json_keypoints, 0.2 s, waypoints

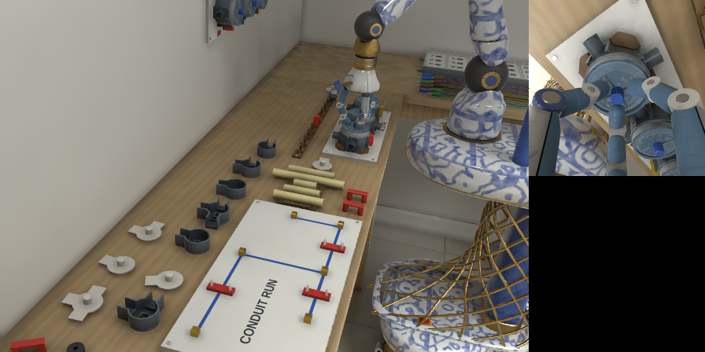R 370 175 81, 0 1 -100, 45 -89 -1, 22, tips 0 -17 146, 17 10 147, -17 10 146. Base. Camera 241 1546 655, 23 -84 -49, -96 -29 5
{"arm": {"points": [369.9, 173.5, 201.0, 360.1, 193.4, 81.2, 379.1, 156.2, 80.7], "thumb": [0.0, -17.2, 146.4], "index": [17.5, 10.4, 147.1], "middle": [-16.6, 9.7, 146.3]}, "base": [0.0, 0.0, 0.000]}

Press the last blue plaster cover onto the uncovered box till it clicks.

{"arm": {"points": [370.3, 173.5, 201.1, 362.5, 189.3, 81.3, 377.5, 159.8, 81.0], "thumb": [0.0, -12.2, 146.5], "index": [12.6, 7.4, 146.5], "middle": [-12.7, 7.7, 146.3]}, "base": [0.0, -0.5, 0.000]}
